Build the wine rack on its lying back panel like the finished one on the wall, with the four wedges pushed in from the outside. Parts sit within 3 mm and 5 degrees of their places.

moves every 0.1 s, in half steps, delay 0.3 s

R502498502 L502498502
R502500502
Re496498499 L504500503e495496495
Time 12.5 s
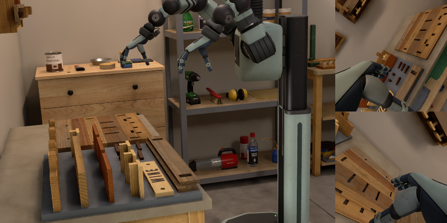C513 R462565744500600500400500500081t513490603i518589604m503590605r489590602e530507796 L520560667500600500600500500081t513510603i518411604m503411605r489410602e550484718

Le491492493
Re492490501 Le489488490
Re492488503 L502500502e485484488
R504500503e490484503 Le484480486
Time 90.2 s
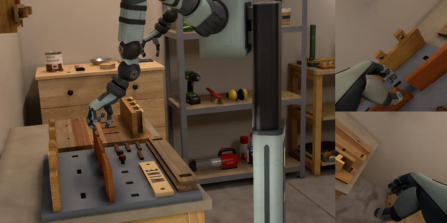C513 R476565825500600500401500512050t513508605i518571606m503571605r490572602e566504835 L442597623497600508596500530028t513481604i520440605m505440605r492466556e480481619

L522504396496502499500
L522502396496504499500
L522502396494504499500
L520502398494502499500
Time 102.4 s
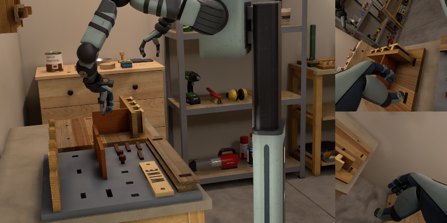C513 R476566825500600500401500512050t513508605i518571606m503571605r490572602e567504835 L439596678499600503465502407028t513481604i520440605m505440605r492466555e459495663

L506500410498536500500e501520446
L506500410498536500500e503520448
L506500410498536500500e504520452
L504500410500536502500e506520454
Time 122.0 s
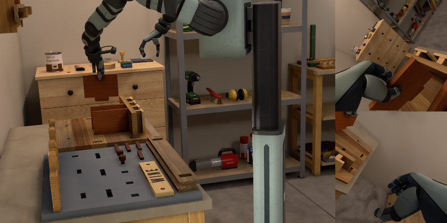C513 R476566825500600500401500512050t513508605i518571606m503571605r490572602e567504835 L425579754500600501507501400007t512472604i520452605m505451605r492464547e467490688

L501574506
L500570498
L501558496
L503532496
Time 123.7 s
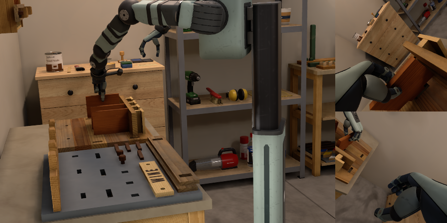C513 R476566825500600500401500512050t513508605i518571606m503571605r490572602e567504835 L424602765499600501522501402008t513472604i520452605m505451605r492464547e466511698

L518508500502496500500
L512512500
L504514499
L503514496
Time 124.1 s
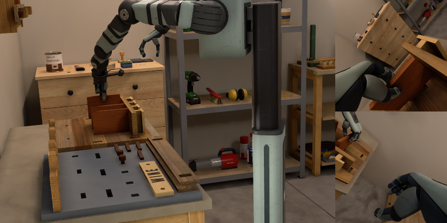C513 R476566825500600500401500512050t513508605i518571606m503571605r490572602e567504835 L426603765499600502523502403008t513472604i520452605m505451605r492464547e466511698

L501516496
L503520496
L503518496
L502506498500500502500
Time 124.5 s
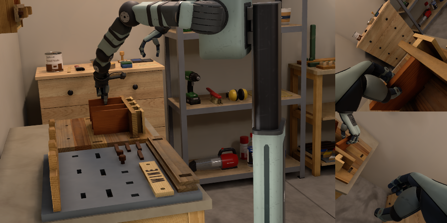C513 R476566825500600500401500512050t513508605i518571606m503571605r490572602e567504835 L426606765499600502523502403008t513472604i520452605m505451605r492464547e467513699

hold
hold
L503500496t501491497i499505498m500504498
L503498496t500497499i500502499m500502499
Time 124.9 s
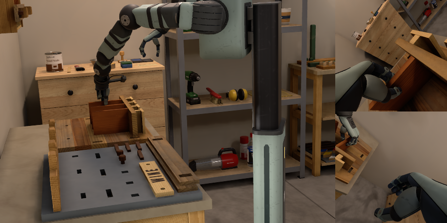C513 R476565825500600500401500512050t513508605i518571606m503571605r490572602e566504835 L426609765498600502523502403007t513471604i520452605m505451605r492464547e467516699

Lt500501500i500499500m500499500
L503498496
Li500499500m500499500
L503492496t500501500i500499500m500499500
L500472498t500503500i500497500m500497500
L501446496t500507500i500492500m500493500r500501502
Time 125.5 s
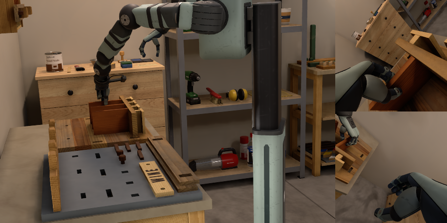C513 R476566825500600500401500512050t513508605i518571606m503571605r490572602e566504835 L426609765498600501523502403011t513473604i520450605m505450605r492464547e467515699

L502422486500498500500t500508500i500491500m500492500r500502505
L502410472500494500500t500501500i500498500m500499500r500502506
L500426443500488500500t500501500i499499500m500498500r500502505e499420462
L497450415500482498500t500503500i499496500m500496500r500501504
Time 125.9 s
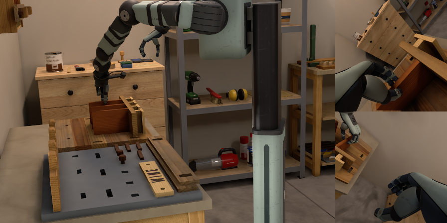C513 R476566825500600500401500512050t513508605i518571606m503571605r490572602e567504835 L426603765498600501523502403016t513476604i520447605m505447605r492464547e467510699

L496474398500478498500t500506500i500494500m500493500
L494490394500476500500t500505500i500495500
L494496394500476500500r500500501
L494498394500478500500
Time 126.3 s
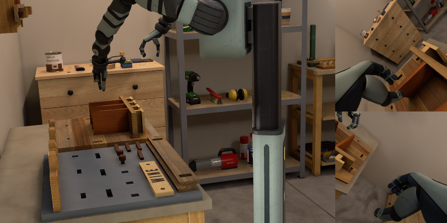C513 R476566825500600500401500512050t513508605i518571606m503571605r490572602e566503835 L426588754498600501532502405025t513480604i520442605m505442605r492467554e467492691

L496498395498478500500
L496500393498476498500
L494500392500476498500
L494500394500476500500
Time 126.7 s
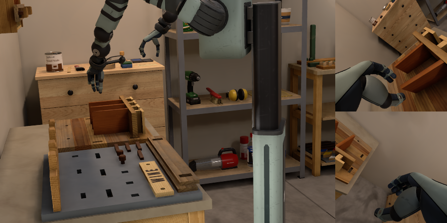C513 R476566825500600500401500512050t513508605i518571606m503571605r490572602e566504835 L424586731498600502549502413035t513484604i520437605m505437605r492467555e467483678

L494500394500476500500
L494498396500478500500
L494498394498478500500
L494500394498476500500
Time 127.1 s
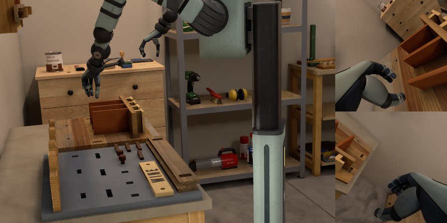C513 R476566825500600500401500512050t513508605i518571606m503571605r490572602e567504835 L423587707499600501564502423035t513484604i520437605m505437605r492467555e467479665

L494500394500476500500
L494500394500476498500
L494500394500476498500
L494500394500476500500
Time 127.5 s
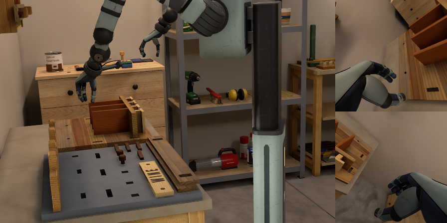C513 R476566825500600500401500512050t513508605i518571606m503571605r490572602e567504835 L422587681499600500578501438035t513484604i520437605m505437605r492467555e469477648

L494498394500476500500
L494498394500476500500
L494500394498476500500
L496500395498476500500
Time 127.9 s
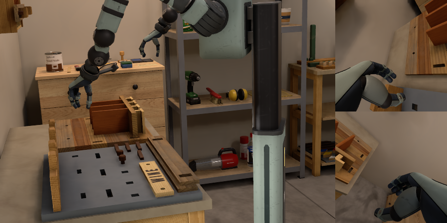C513 R476566825500600500401500512050t513508605i518571606m503571605r490572602e566504835 L421587661499600500587501451035t513484604i520437605m505437605r492467555e472477639

L494500396500476500500
L494500396500476500500
L494498396500476500500
L494498394500476500500
